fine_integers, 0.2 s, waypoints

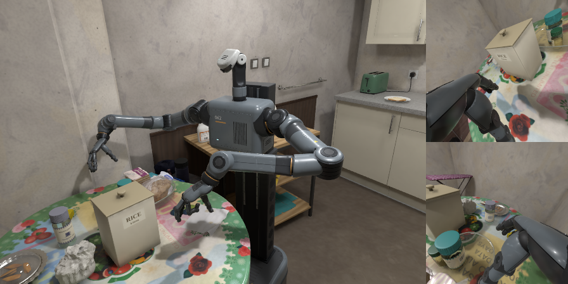R 446 -560 172, 2 49 -87, 100 -7 -1, 96, tips 17 -13 122, 29 106 123, 6 107 125, -18 107 121. L 516 80 163, 0 0 -100, -79 62 0, 96, tips 17 13 122, 29 -102 125, 6 -107 124, -13 -40 66. Base. Camera 1130 636 762, -75 -55 -37, -58 81 -5
44601,-55979,17210,-20026,-18702,-5103,9600,1720,-1327,12177,2911,10649,12329,560,10691,12454,-1795,10656,12091,51553,8032,16258,-13725,28239,-49,9600,1660,1331,12170,2863,-10184,12483,560,-10668,12448,-1313,-4048,6647,0,0,0

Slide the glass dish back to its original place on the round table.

43859,-55141,19239,-19946,-18666,-5125,9545,1773,-1385,12153,2925,10643,12317,560,10712,12450,-1820,10591,12117,51579,8023,16249,-13726,28234,-48,9600,1672,1332,12173,2886,-10570,12366,560,-10633,12489,-1323,-4047,6657,-3,0,5
